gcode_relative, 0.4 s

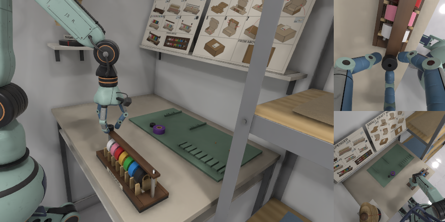R 249 -115 117, 0 0 -100, -97 26 0, 33, tips 0 -24 146, 22 13 146, -21 13 146. Base. Camera -11 -727 450, 60 71 -37, 78 -62 8

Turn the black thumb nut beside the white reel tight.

G91 G1 X-0.1 Y0.3 Z2.3 A0.0 B0.0 C48.2 S36.9
M100 (thumb) 0.0 -1.7 1.0
M100 (middle) -0.4 0.4 1.0
